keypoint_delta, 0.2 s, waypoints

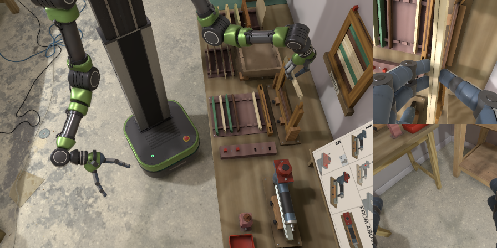R -382 1208 428, 68 56 -48, -61 6 -79, 126, tips 0 -75 146, 12 74 147, -12 74 147. L 389 1077 832, -13 99 -3, 98 13 13, 6, tips 0 12 145, 12 -11 146, -12 -11 146. Base. Camera 1395, -6 87 49, 100 7 0

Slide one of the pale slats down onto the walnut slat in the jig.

R500500500 L516502498495499502506501506t500480490i500516493m500517493 B500500500
